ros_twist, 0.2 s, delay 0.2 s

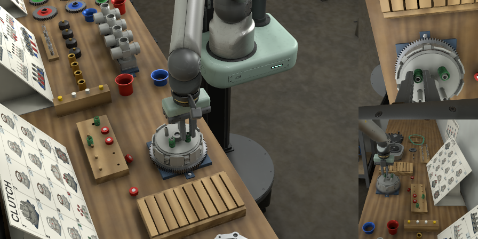R 397 -294 96, 0 0 -100, 0 -100 0, 15. Base. Camera 1284 -608 1024, -69 23 -68, 36 93 -5

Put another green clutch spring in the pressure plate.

twist: {linear: {x: 0.000, y: 0.000, z: -0.002}, angular: {x: 0.00, y: 0.00, z: 0.00}}
gripper: {position: 0.026}
cmd_vel: {linear: {x: 0.000, y: 0.000}, angular: {z: 0.00}}
